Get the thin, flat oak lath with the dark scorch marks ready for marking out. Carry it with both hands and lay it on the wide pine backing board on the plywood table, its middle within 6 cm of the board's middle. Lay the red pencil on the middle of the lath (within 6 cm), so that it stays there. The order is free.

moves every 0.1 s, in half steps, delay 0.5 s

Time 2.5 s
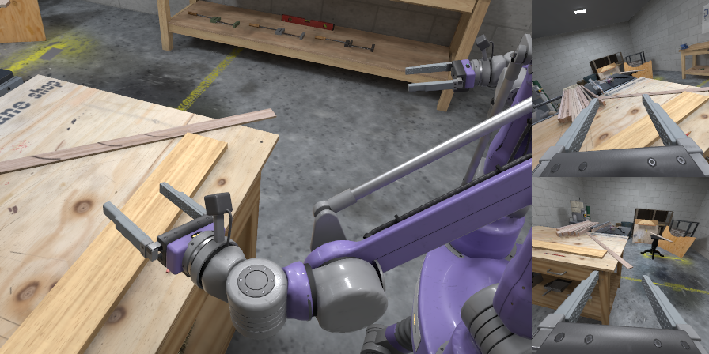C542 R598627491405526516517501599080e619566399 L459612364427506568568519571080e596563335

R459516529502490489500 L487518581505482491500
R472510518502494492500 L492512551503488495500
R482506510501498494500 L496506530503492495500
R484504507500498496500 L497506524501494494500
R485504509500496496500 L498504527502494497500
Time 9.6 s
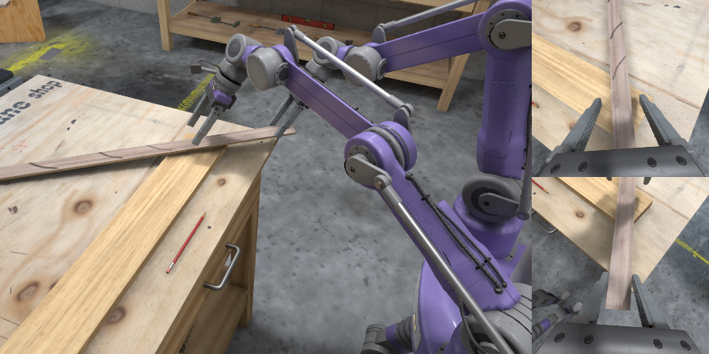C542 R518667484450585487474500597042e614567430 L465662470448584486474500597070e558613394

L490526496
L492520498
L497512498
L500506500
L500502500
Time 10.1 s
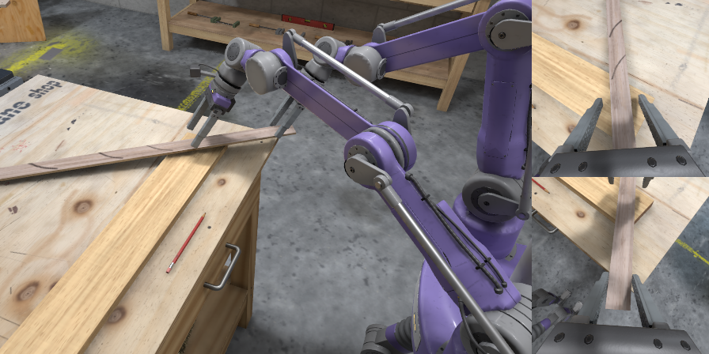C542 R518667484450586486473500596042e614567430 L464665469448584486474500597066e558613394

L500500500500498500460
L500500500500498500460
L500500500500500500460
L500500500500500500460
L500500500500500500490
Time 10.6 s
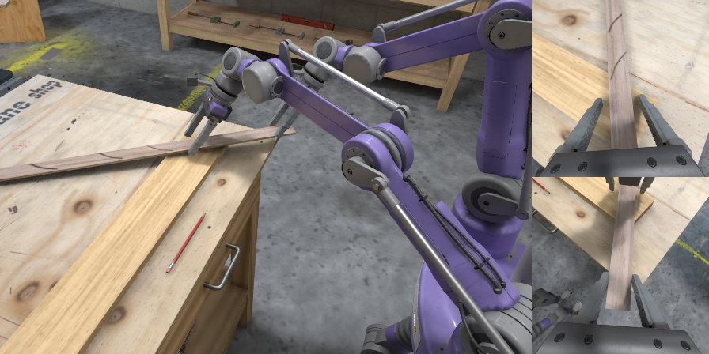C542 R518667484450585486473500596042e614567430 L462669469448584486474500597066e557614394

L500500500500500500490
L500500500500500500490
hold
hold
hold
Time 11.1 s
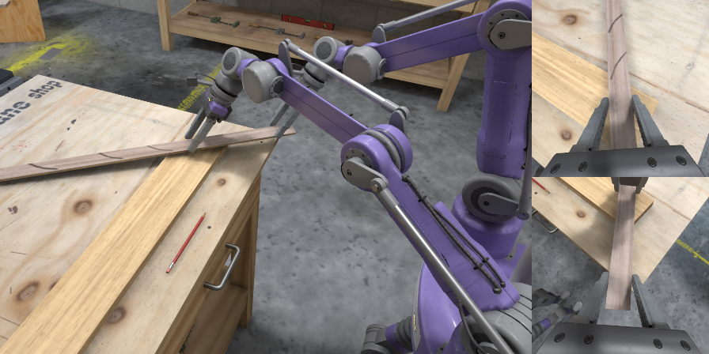C542 R518667484450585486473500596042e614567430 L462669469448584486473500596042e557615394

hold
R506498506 L506498506
R513496513 L513496513
R520496517 L519496519
R522492518 L522492521
R527474514498500503500 L527468514498502503500
R531456507499500506500 L531442507499502506500
R534452498499500506500 L536436499499500506500
R533460492 L533444492500500504500
R519478493499500502500 L520466494
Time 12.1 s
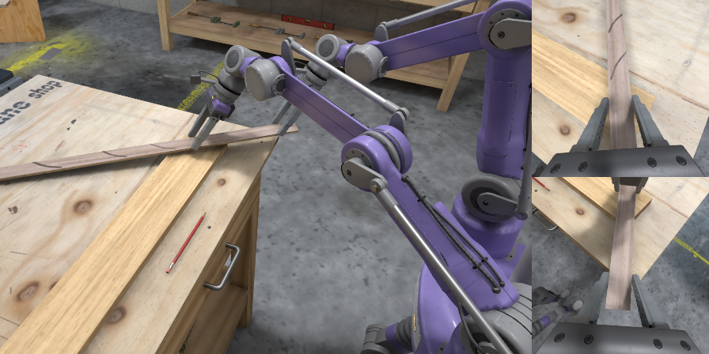C542 R520666487450586486473500596042e615567430 L465669471449585486473500596042e558616396

hold
hold
L500500500500500500500
hold
hold
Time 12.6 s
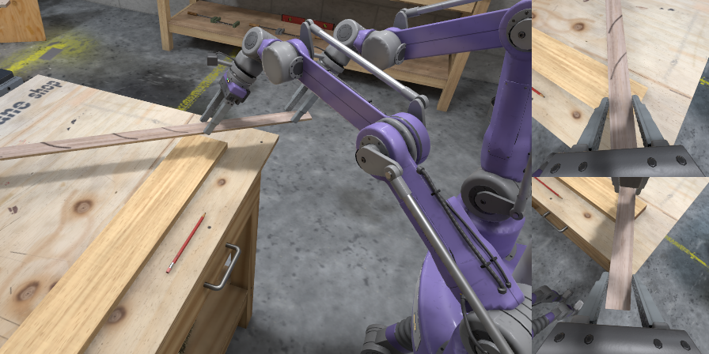C542 R529656488447583485473500596042e622564424 L473656472445582485473500596042e563607394

R494500499500494500500 L499496490500496500500
R487500499500488500500 L496496479500490500500
R479498496500482500500 L492496464500484500500
R468498494500476500500 L487494452500478500500
R456496492500470500500 L481492439500472500500
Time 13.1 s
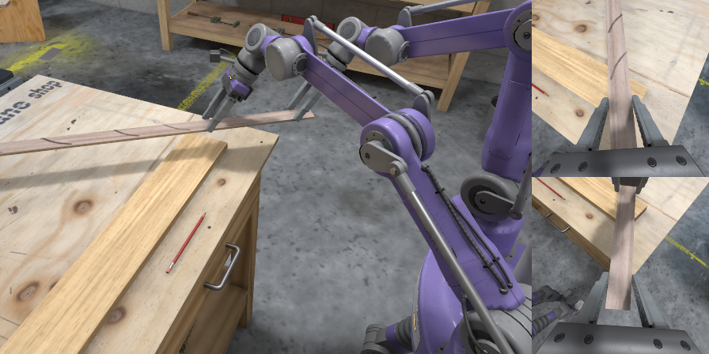C542 R529655488447583485473500596042e623564424 L474655472445582485473500596042e564606394

R445496487500468500500 L478492430500468500500
R436498482500466500500 L473494425500466500500
R428498476500466500500 L468494422500466500500
R421498472500466500500 L465494420500468500500
R415500466499468502500 L462496418500468500500
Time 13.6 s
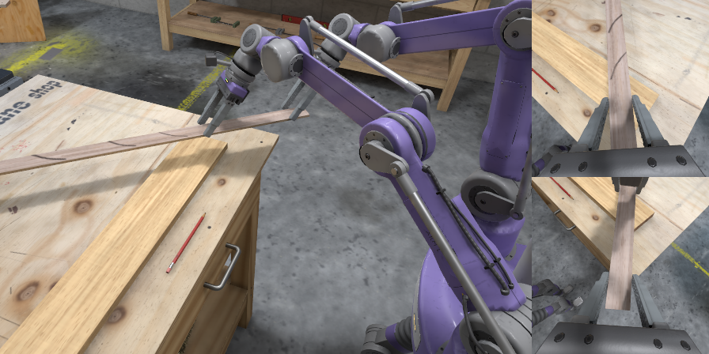C542 R525655487449583478460500592042e619565428 L472655464448582477460500592042e562604392

R413502463499468502500 L461498419500468500500
R410502459500470500500 L459500421500470500500
R412504455500472500500 L459502421497472501500
R413508451499474502500 L460504424497474501500
R416514450499474502500 L462508425499474502500
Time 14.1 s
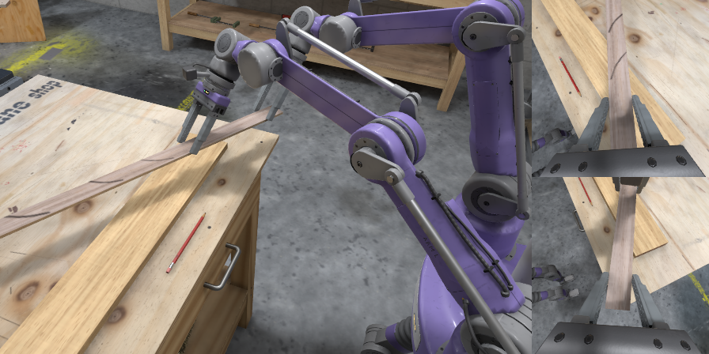C542 R506654482460583462432501573042e605572438 L464653443458582462433500574042e557604387

R417520451501476503500 L464516429500476500500
R428532453501480503500 L468530438500480500500
R440546460499484502500 L473542448500484500500
R462550474499490502500 L485548467500490500500
R483550489 L492546486500496500500
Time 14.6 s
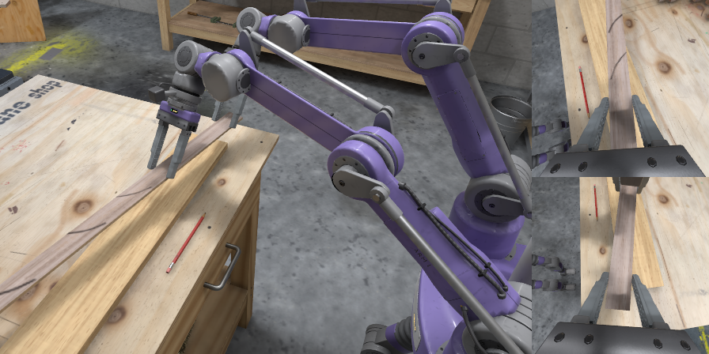C542 R482654470473583452414501550042e586585445 L453654421471582451414501551042e548609382

R495540497 L499536497
R500530500500500500500 L502526501
R499520502 L502518501
R498514499 L500512500
R500508500
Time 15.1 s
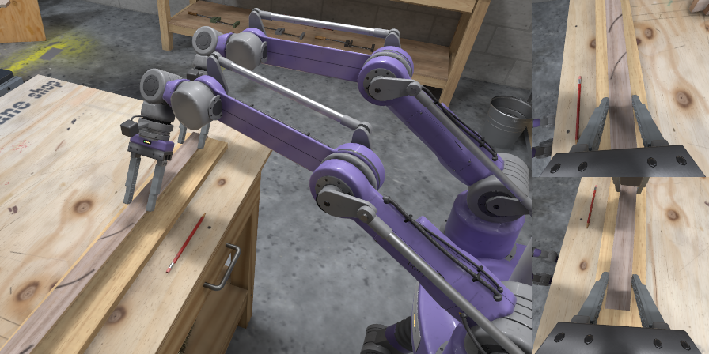C542 R465664459482583447406501534042e569603446 L445664405480582446406500535042e541614377

hold
L502498501498500499500
hold
hold
R500500500500498500500
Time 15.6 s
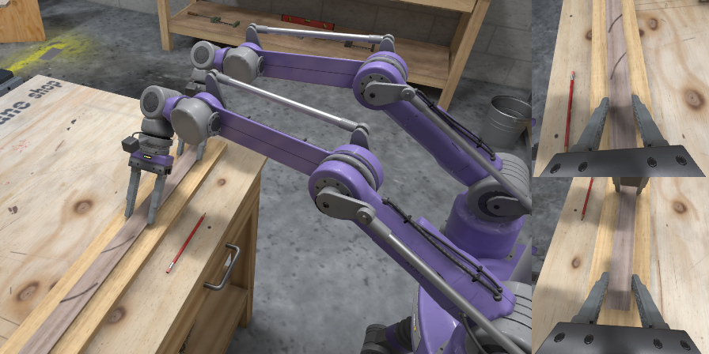C542 R464672458482583447406501533042e568606447 L444672404480582446406500534042e541614377

hold
hold
hold
hold
R500500500
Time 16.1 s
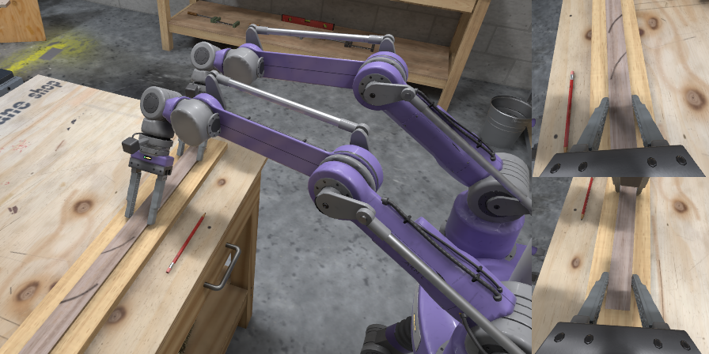C542 R464672458482583447406501533042e568606447 L444672404481582446406500534042e541615377

hold
hold
R500500500500498500522 L500498500500500500522
R500500500500500500500 L500500500
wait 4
R503486507502502501500 L500488500
R508470514502502501516 L503476499
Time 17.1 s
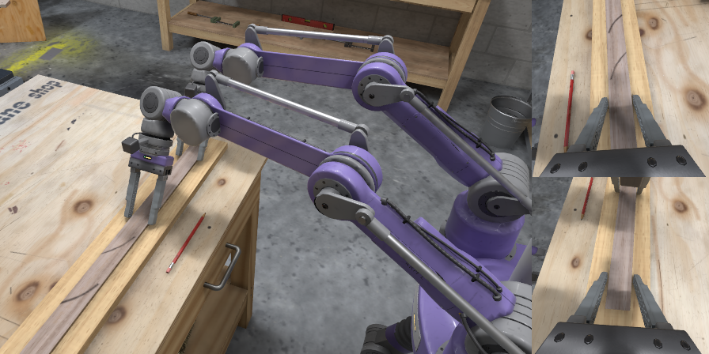C542 R464672458483583447406501533055e568606447 L444672404481582446406500534053e541615377

R519452523 L511462497
R529440530 L522456495500500500476
R543434533 L537458490503500499500
R554432534 L551468487506502499500
R565436535 L561484481507502497500
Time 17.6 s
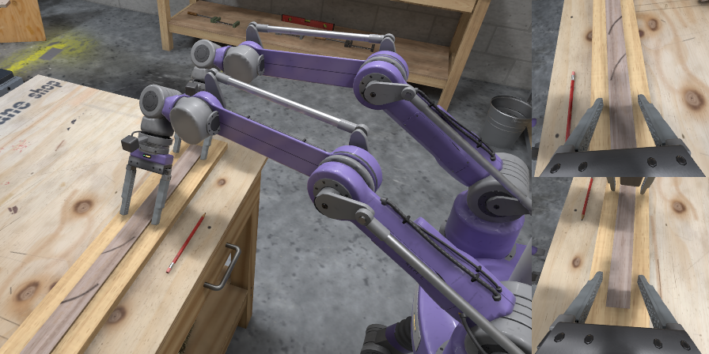C542 R464670459482583448406500533064e568605447 L444670404481582446406500534064e541615377

R573444533 L565498479507500497500
R579454532 L562512479507500497500
R581460529 L558522479507500497500
R574468525 L545528481
R563476520 L532530482
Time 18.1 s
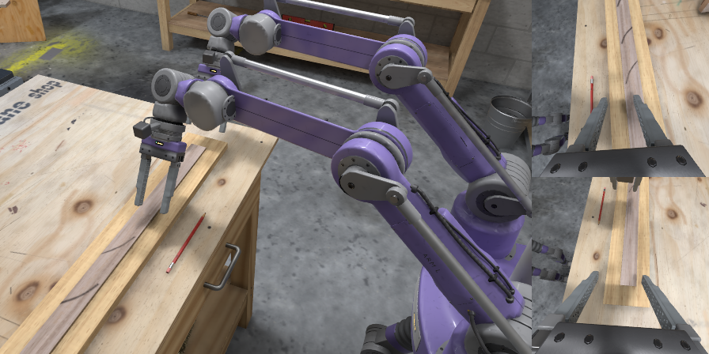C542 R475653468482583448406500534080e575597448 L454660402481583448406500535041e548600373

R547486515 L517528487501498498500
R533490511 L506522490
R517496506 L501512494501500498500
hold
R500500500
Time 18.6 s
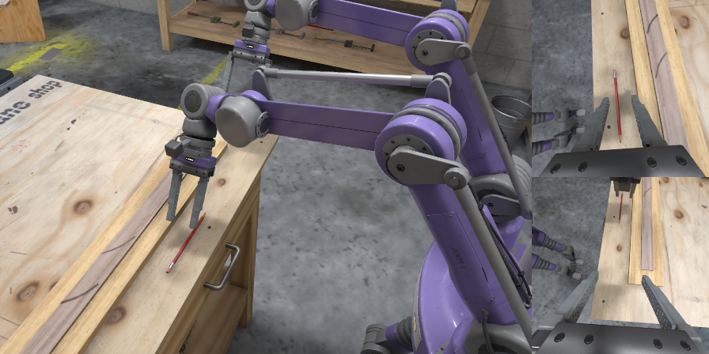C542 R496641476481583448406500534080e590583446 L469665396482586452406500535040e559584365

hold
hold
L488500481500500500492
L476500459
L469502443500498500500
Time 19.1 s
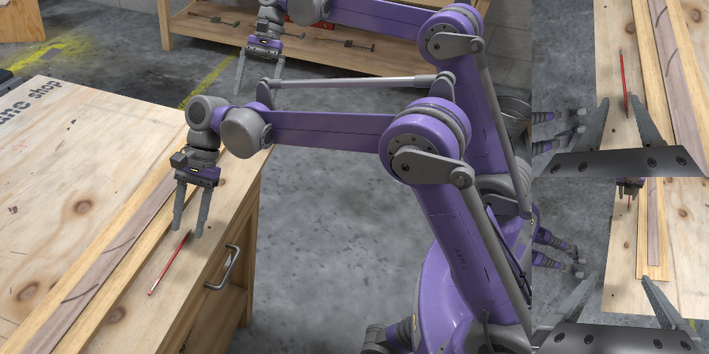C542 R503640478482583448406500534080e595579445 L471669394483587453406500535040e560583364

L467508440
L474520451
L484528469
L491526480
L496522488
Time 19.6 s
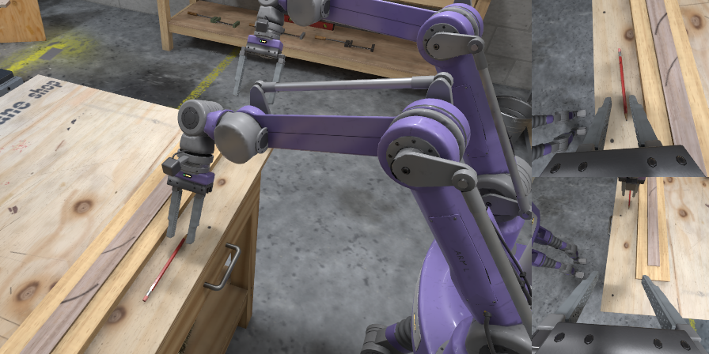C542 R503640478482583448406500534080e595579445 L467669388483587453406500534032e559583362

L497516493
L498510496
hold
hold
L500500500500500500468
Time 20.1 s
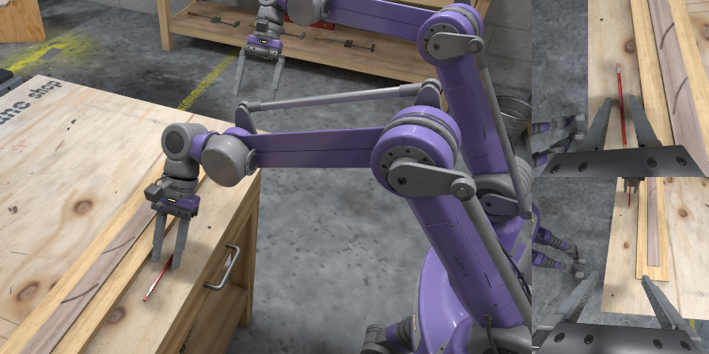C542 R502640478482583448406500534080e595579445 L462675378484587453406501534032e556584359

hold
hold
hold
hold
hold
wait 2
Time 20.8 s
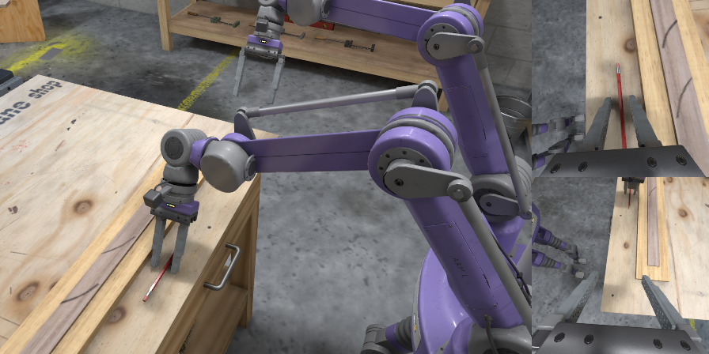C542 R503640478482583448406500534080e595579445 L462677377483587453406500534032e555585359

L500482500
L498462499
L491444495
L484432488
L479440485
L477460484
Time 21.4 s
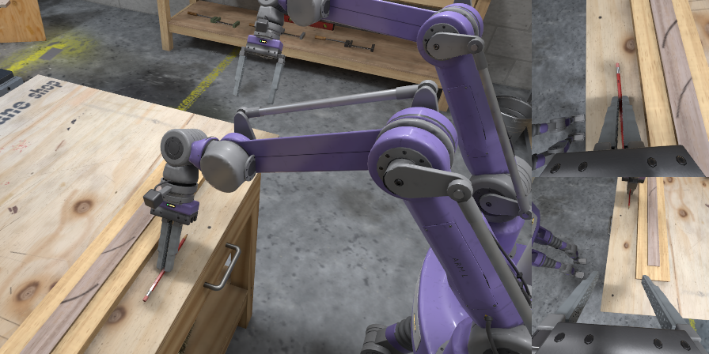C542 R503640478482583448406500534080e595579445 L462677377484587453406500534006e555585359

L485480491
hold
L498500499
hold
hold
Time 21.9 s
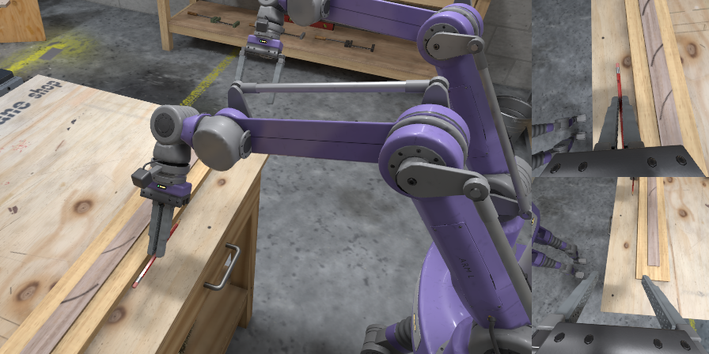C542 R503639478482583448406500534080e595579445 L458662375484587453406501534006e557582357

hold
L487496490
L469492478
L451490465
L439490458
L430496450
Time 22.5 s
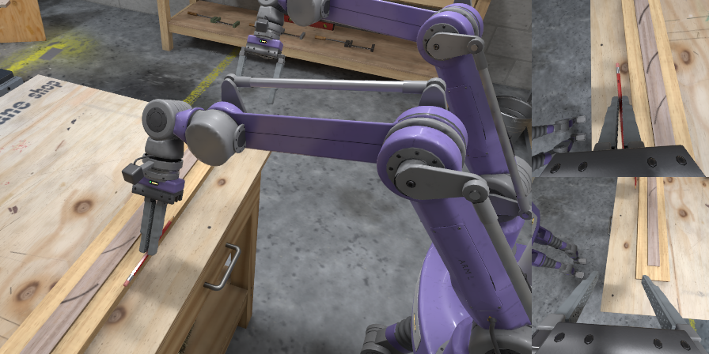C542 R502640478482583448406500534080e595579445 L456660374483587453406500534006e556582356

L425504447
L427516448
L433528452
L449536464
L468540476
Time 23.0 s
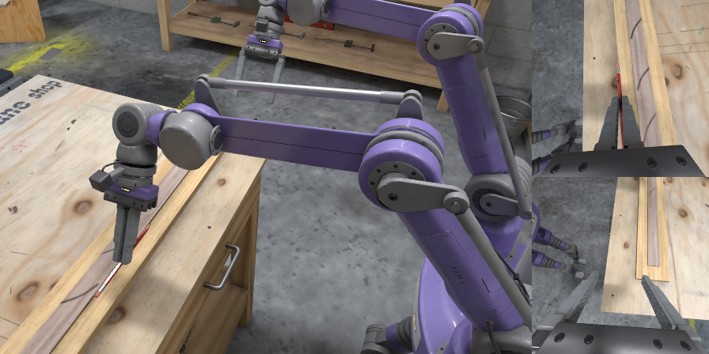C542 R503640478482583448406500534080e595579445 L445657365484587453406501534006e551586355

L484536488
L493526496
L498518499
L498512499
L500506500
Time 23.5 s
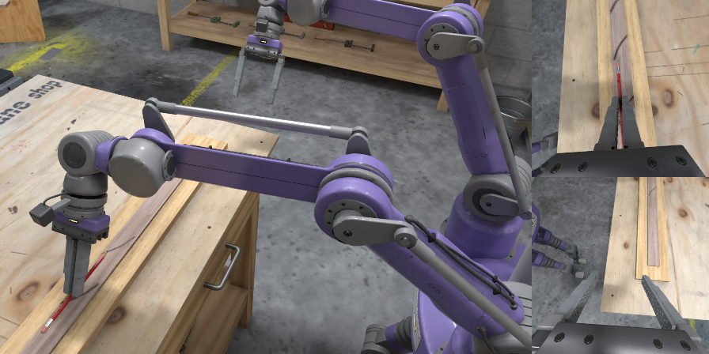C542 R502640478482583448406500534080e595579445 L427664353484587453406501534006e538600353

hold
hold
hold
L500500500500500500515
hold
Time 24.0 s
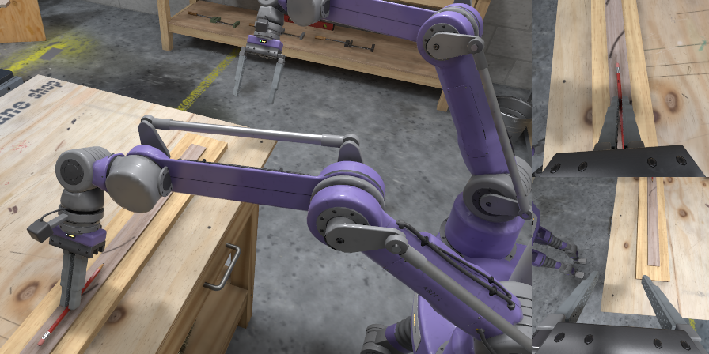C542 R502640478482583448406500534080e595579445 L426670351484587453406501534006e535603352

hold
hold
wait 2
L501492503
L505478508
L513458513
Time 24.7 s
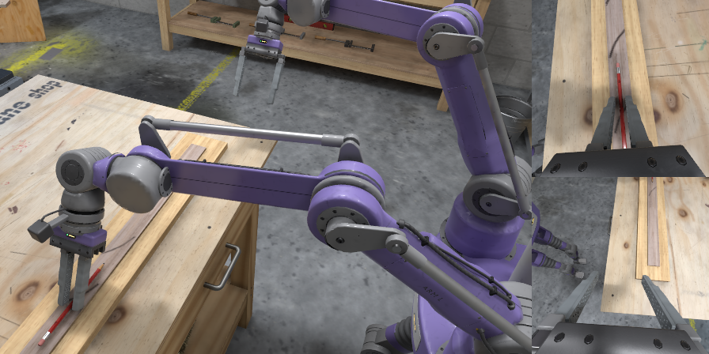C542 R503640478482583448406500534080e595579445 L426670352483587453406500534021e535603352

L524436515
L538422507500500500540
L555418494500500500540
L568424478500500500540
L577436463500500500540
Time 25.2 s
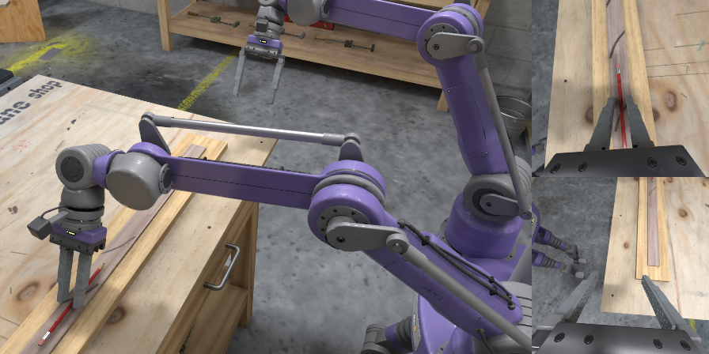C542 R502640478482583448406500534080e595579445 L426668352484587453406500534021e536602353

L574450456500500500531
L567462457
L554474463
L538482472
L522490483
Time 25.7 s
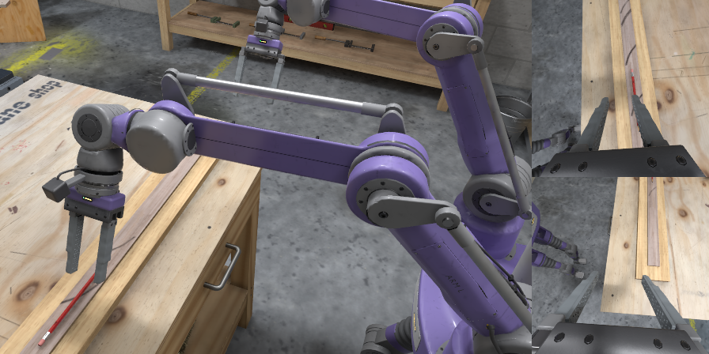C542 R502640478482583448406500534080e595579445 L438648352483587453406500534049e548587350

hold
L501500498
hold
hold
hold
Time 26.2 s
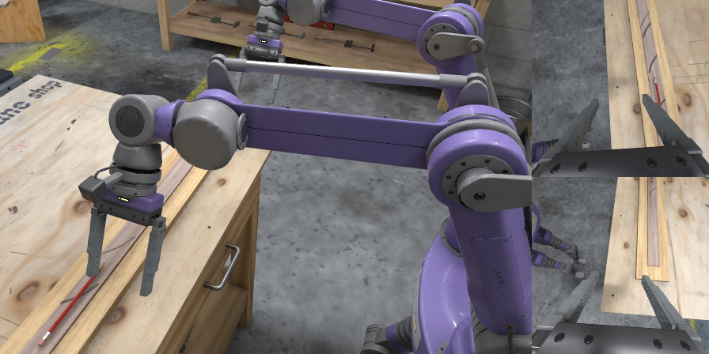C542 R503640478482583448406500534080e595579445 L455638342483587453406500534080e566573343

hold
hold
hold
hold
hold
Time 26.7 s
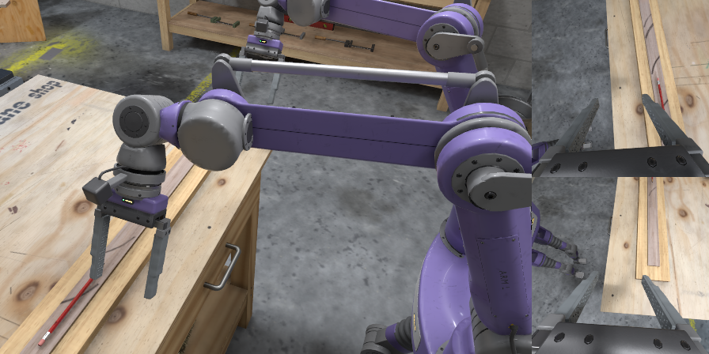C542 R503640478482583448406500534080e595579445 L456638341483587453406500534080e567573343

hold
hold
hold
hold
hold
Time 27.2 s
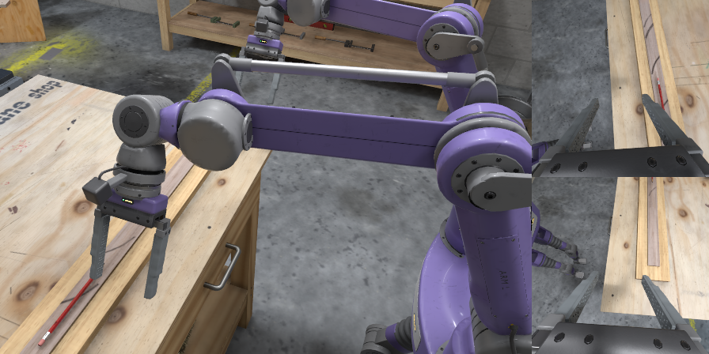C542 R503640478482583448406500534080e595579445 L456638341483587453406500534080e567573343

done
